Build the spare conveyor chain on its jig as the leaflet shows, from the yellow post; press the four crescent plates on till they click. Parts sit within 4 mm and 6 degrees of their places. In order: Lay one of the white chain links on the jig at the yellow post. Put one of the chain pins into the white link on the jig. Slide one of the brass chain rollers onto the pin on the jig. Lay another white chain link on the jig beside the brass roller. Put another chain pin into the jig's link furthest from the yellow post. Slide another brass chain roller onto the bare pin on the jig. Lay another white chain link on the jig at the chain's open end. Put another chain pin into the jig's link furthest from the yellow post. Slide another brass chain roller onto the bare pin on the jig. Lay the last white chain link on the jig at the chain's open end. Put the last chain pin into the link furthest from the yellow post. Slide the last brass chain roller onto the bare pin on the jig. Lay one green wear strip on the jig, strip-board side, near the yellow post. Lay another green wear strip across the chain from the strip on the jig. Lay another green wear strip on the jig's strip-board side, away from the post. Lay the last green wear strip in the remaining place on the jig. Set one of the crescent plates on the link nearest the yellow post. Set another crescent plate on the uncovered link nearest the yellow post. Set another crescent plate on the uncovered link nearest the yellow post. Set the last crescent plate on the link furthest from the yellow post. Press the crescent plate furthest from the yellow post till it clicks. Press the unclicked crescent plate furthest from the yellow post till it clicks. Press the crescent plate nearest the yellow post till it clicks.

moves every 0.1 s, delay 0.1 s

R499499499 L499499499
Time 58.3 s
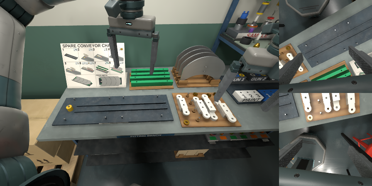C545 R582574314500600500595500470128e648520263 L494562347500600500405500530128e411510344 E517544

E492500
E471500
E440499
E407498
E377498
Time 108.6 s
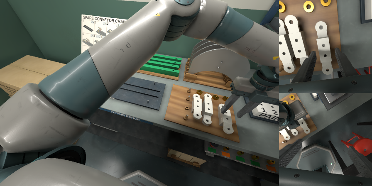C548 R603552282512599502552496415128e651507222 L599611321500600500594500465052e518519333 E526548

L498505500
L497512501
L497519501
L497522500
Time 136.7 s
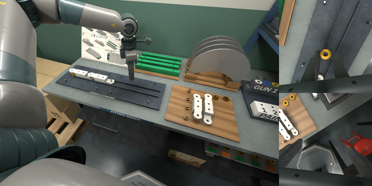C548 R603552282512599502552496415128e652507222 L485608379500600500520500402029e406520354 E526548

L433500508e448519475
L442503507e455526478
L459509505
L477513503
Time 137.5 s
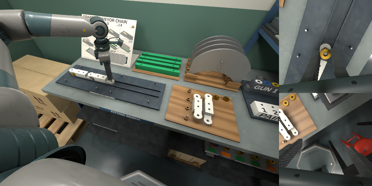C548 R603552282512599502552496415128e652507222 L456612383500600500520500402029e383531343 E526548

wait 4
L501498498
L502498498
hold
L501499499
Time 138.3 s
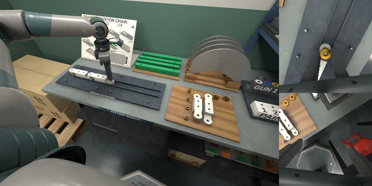C548 R603552282512599502552496415128e652507222 L457612383500600500520500402029e383531343 E526548

hold
hold
L500500500
L500502500
L500504501
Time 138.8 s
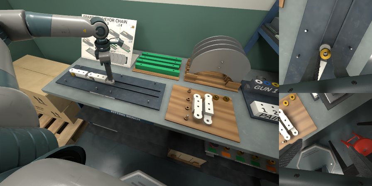C548 R603552282512599502552496415128e652507222 L457612383500600500520500402029e383531343 E526548

L500505500
L500506500
L500506499
L500506499
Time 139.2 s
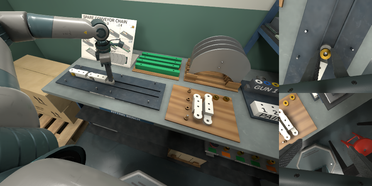C548 R603552282512599502552496415128e652507222 L457614384500600500520500402029e383532343 E526548

L500506498
L500506499
L500506499
L500506499
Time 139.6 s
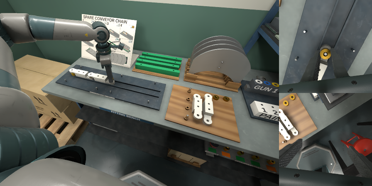C548 R603552282512599502552496415128e652507222 L457617383500600500520500402029e384533344 E526548

L500506499
L500505499
hold
hold
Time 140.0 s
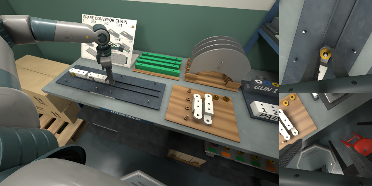C548 R603552282512599502552496415128e652507222 L457619384500600500520500402029e384533344 E526548

L500500499500500500511
hold
hold
hold
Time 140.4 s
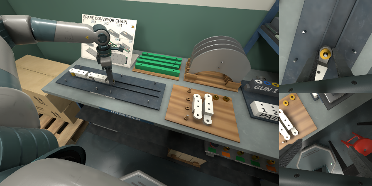C548 R603552282512599502552496415128e652507222 L457619384500600500520500402040e384534344 E526548

L500498499
L500492499
L500484499
L501472499
L504463497500501501500
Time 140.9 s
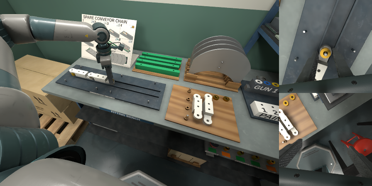C548 R603552282512599502552496415128e652507222 L457617383500600500520500402040e384533344 E526548

L516465492500503504500e516479507
L530471486501505507500e535473517
L545479479501508510500e552469525
L554483475502509511500e564471528
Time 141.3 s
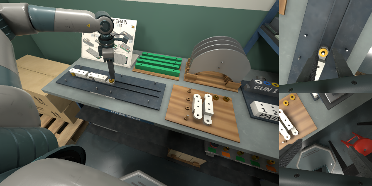C548 R603552282512599502552496415128e653507222 L463606381495600501517501401040e388527345 E526548

L560487472502511510500e569471526
L562490470502511508500
L562493468502511505500
L562495467502511504500
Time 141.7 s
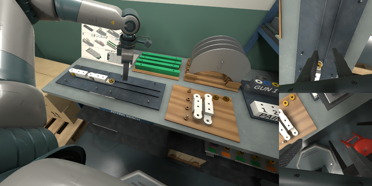C548 R603552282512599502552496415128e652507222 L483602372484599504504505400040e409517354 E526548

L562498467501511502500e567487512
L563498467501511501500e567487508
L562499466500510499500
L562498465500509498500
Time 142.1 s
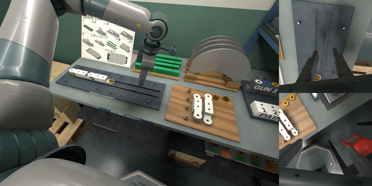C548 R603552282512599502552496415128e652507222 L504601361481598508491507401040e432512358 E526548

L562498464500508498500
L562498463500508497500e562497497
L561498462499507497500e560497494
L561497462498506496500e557499492
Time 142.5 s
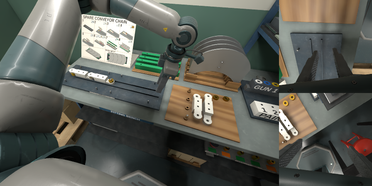C548 R603552282512599502552496415128e652507222 L525600349484598510482507402040e453510359 E526548

L561497461498506495500e555501490
L561496461497506494500e552503489
L561496460496506493500
L560496460495505493500
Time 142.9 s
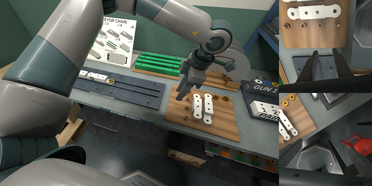C548 R603552282512599502552496415128e652507222 L546600336489599509475506403040e473509355 E526548

L557497461494505493500
L551497464494505493500
L540497472495504494500
L527498480496503495500
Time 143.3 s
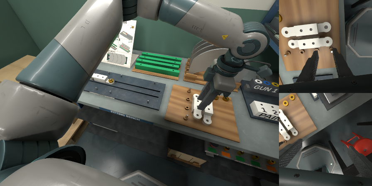C548 R603552282512599502552496415128e652507222 L565599324497600503470501405040e488512351 E526548

L514498489
hold
hold
hold
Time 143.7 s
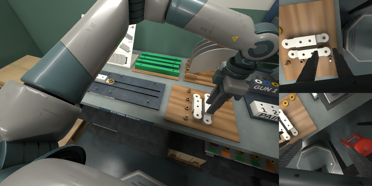C548 R603552282512599502552496415128e652507222 L571599320500600500468500405040e492514350 E526548

hold
hold
hold
L497499500
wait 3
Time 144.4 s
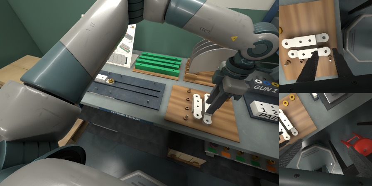C548 R603552282512599502552496415128e652507222 L570598320500600500468500405040e492514350 E526548

hold
L499500501500496500500
L499502503500492500500
L499504506500483500500e500498499
L499506510500476500500e500497499
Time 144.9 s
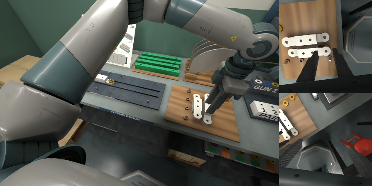C548 R603552282512599502552496415128e652507222 L570599321500600500473500404040e492514350 E526548

L499507513500468500500
L500509514500464500500
L500510515500462500500
L500510516501461500500
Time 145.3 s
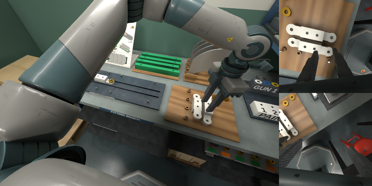C548 R603552282512599502552496415128e652507222 L570602325500600500509500400040e492513350 E526548

L499510516501461500500
L499509516501460500500
L499510516500460500500
L500509516500460500500e502498498
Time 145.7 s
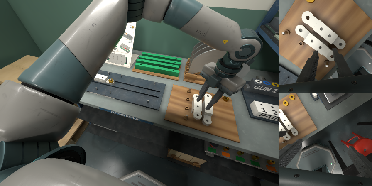C548 R603552282512599502552496415128e652507222 L571606331500600500553500415040e492513349 E526548

L500510516500461500500
L499509515501462500500
L499509513501466500500
L499509511500472500500
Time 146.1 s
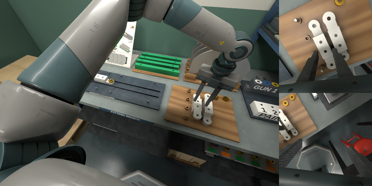C548 R603552282512599502552496415128e652507222 L571609336499600500585501447040e492512349 E526548

L499512507500481499500
L499514504500489499500
L499511502
hold
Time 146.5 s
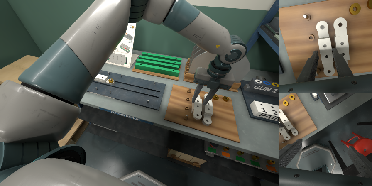C548 R603552282512599502552496415128e652507222 L571614338500600500594500467040e493513349 E526548

hold
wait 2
L499501498500501500500
L499502497
L499504497
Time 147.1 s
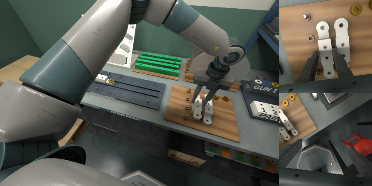C548 R603552282512599502552496415128e652507222 L571615339500600500594500467040e493514349 E526548

L499505498
L499506499
L499506500
L499506500
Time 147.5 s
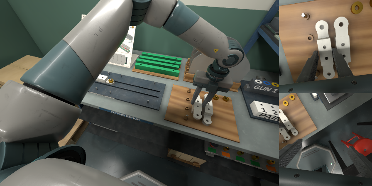C548 R603552282512599502552496415128e652507222 L571617338500600500594500467040e494515349 E526548

L499506500
L499506499
L499505499
L499505500
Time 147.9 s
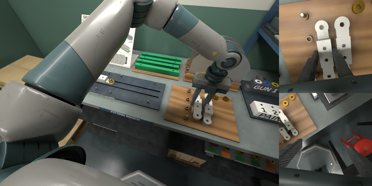C548 R603552282512599502552496415128e652507222 L571619338500600500594500467040e494516350 E526548

L499504500
L498503500
hold
hold
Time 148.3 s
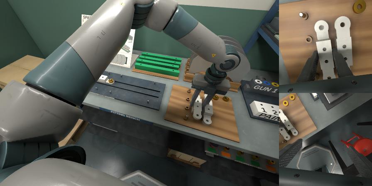C548 R603552282512599502552496415128e652507222 L571621338500600500594500467040e494517350 E526548

hold
L499499499500500500460
hold
hold
hold
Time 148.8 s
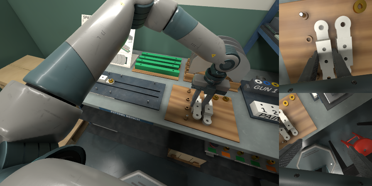C548 R603552282512599502552496415128e652507222 L571621338500600500594500467035e494517350 E526548

L499498500
L499491500500500500500
L499481500
L497465501500501500500
L493454502500503500500
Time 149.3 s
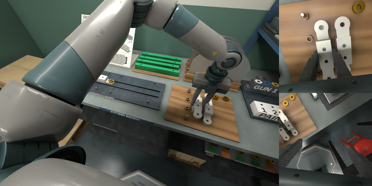C548 R603552282512599502552496415128e652507222 L571618338499600500594500467035e494516349 E526548

L477458509500510500500
L458472516500519500500
L438487524500527500500e439494520
L425495530500533500500e427500523
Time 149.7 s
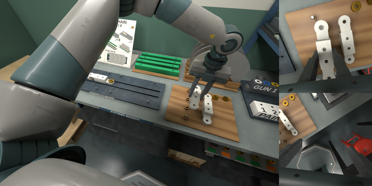C548 R603552282512599502552496415128e651507222 L563606342500600500589500454035e485509351 E526548

L418497532500536500500e419504521
L416498532500537500500e416509518
L416498532500537501500e416511512
L417498532500537501500e415515507
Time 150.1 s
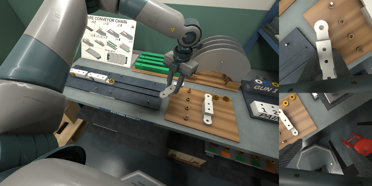C548 R603552282512599502552496415128e652507222 L536605352501600500563500422035e459509358 E526548

L417498532500538501500e415517501
L416498532500538500500e415518495
L416498532500538500500e418520490
L417498533500537500500e421521485
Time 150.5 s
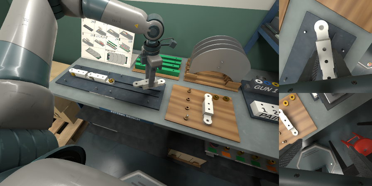C548 R603552282512599502552496415128e652507222 L508604363501600500523500403035e429514359 E526548

L418499532500537501500e426522481
L423501530500535501500e435521479
L438510524501528501500
L456520517501520501500
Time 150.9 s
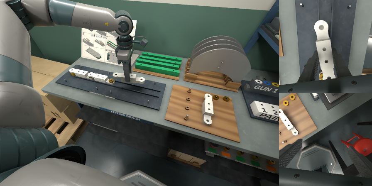C548 R603552282512599502552496415128e652507222 L482605374501600500481500402035e403522353 E526548

L475526509501511501500
L489525504
L497516501500502500500
hold
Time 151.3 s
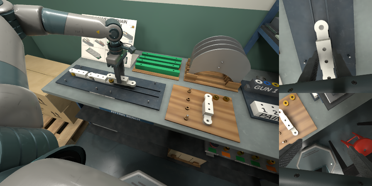C548 R603552282512599502552496415128e652507222 L473613378500600500468500405035e394528350 E526548

hold
hold
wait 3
L501498499
hold
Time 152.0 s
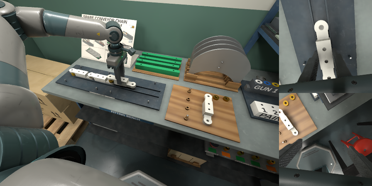C548 R603552282512599502552496415128e652507222 L473614378500600500468500405035e394529350 E526548

hold
L501499499
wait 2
L500498499
hold
L499500499
L498503500500499501500
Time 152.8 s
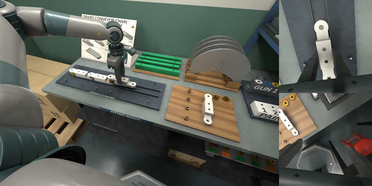C548 R603552282512599502552496415128e652507222 L474614378500600500468500405035e394529350 E526548

L498505501
L499506500
L500505499
L500503498
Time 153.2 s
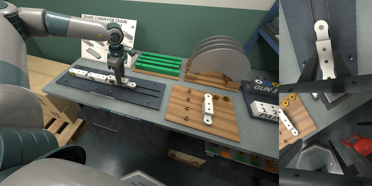C548 R603552282512599502552496415128e652507222 L473616378499600500469500405035e395530351 E526548

L500502498
L500502499
L500503499
L500504499
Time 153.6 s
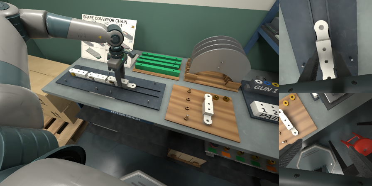C548 R603552282512599502552496415128e652507222 L473618378499600500469500405035e395530351 E526548

L500504499
hold
hold
L499499499
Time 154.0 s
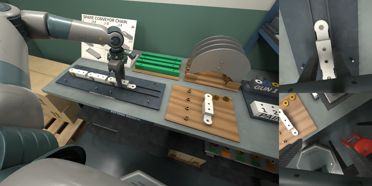C548 R603552282512599502552496415128e652507222 L473619378500600500469500405035e395531351 E526548

hold
hold
L499500499500500500514
hold
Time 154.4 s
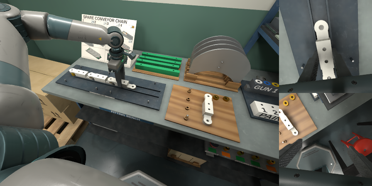C548 R603552282512599502552496415128e652507222 L473619378500600500469500405035e395531351 E526548

hold
hold
L500495499
L500489499
L502478499e503488499
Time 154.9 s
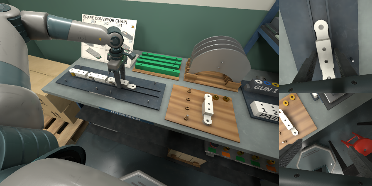C548 R603552282512599502552496415128e652507222 L473619378500600500469500405049e395531351 E526548

L505466499
L517459498
L535463495
L553471493
